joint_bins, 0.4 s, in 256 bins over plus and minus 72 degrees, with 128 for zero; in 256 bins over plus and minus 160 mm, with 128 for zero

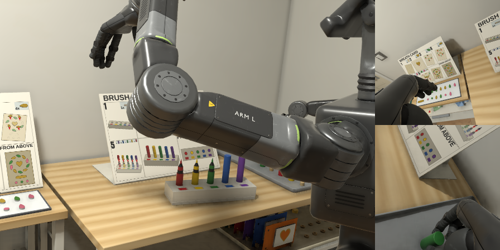R joints 96 87 -104 99 94 -40 -10, 462 -460 41, 0 0 -100, 95 32 0, 7, tips 15 30 124, 17 60 126, 6 43 72, -10 40 64, -21 39 58. L joints 116 49 -61 90 -101 106 -143, 499 281 418, 0 0 -100, -100 0 0, 96, tips 15 12 123, 21 -106 124, 4 -106 125, -13 -107 122, -28 -104 102. Torso joints 235. Base. Camera -176 999 543, 55 -80 -25, -81 -58 8

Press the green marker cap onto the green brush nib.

128 128 128 128 127 128 129 0 128 128 128 128 128 128 128 128 125 128 128 125 128 129 126 128 128 128 128 128 128 128 255 128 128 128 128 128 128 128 128 128 128 128 128 128 128 128 128 128 128 128
